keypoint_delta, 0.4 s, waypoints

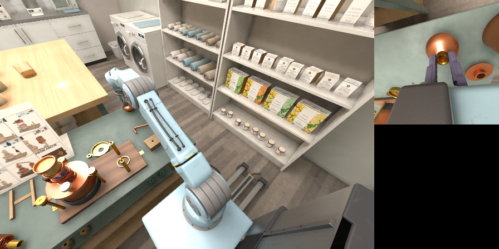R -392 577 691, -12 98 13, 76 1 65, 21. Base. Camera 643, 0 75 66, 100 0 0

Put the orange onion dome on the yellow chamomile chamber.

R497430470517501513484501486
